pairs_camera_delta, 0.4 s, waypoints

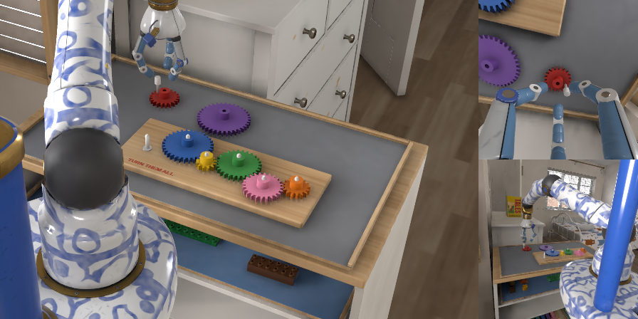R -160 -190 1682, -5 80 60, -73 -44 52, 39, tips 0 -28 146, 24 14 146, -24 14 146. Base. Camera 963, 5 -79 -61

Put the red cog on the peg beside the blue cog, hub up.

position x=+0 y=+32 z=+28 rotation rx=+1.2 ry=-11.4 rz=-8.2 grip=+1 thumb thumb_x=+0 thumb_y=-1 thumb_z=+0 index index_x=+0 index_y=+0 index_z=+0 middle middle_x=+0 middle_y=+0 middle_z=+0
